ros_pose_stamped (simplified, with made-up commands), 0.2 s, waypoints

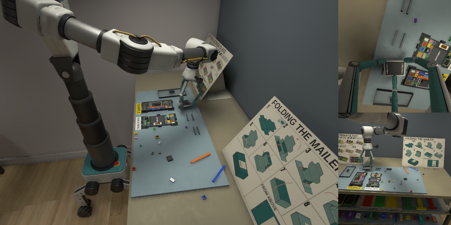R 571 -104 53, -13 0 -99, -97 20 13, 62, tips 0 -36 199, 33 19 200, -33 19 199. Base. Camera 411 -925 633, 6 79 -61, 99 -11 -4
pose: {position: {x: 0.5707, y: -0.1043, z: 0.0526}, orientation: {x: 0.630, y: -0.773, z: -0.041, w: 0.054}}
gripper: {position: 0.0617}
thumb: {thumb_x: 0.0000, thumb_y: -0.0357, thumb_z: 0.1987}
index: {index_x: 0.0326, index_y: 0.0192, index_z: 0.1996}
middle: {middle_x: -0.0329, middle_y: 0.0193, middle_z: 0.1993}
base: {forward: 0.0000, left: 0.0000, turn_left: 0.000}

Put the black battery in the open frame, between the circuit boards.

pose: {position: {x: 0.4576, y: -0.1617, z: 0.0531}, orientation: {x: 0.544, y: -0.839, z: -0.011, w: 0.021}}
gripper: {position: 0.0471}
thumb: {thumb_x: 0.0000, thumb_y: -0.0174, thumb_z: 0.1948}
index: {index_x: 0.0081, index_y: 0.0046, index_z: 0.1926}
middle: {middle_x: -0.0069, middle_y: 0.0042, middle_z: 0.1922}
base: {forward: -0.0006, left: -0.0007, turn_left: 0.000}
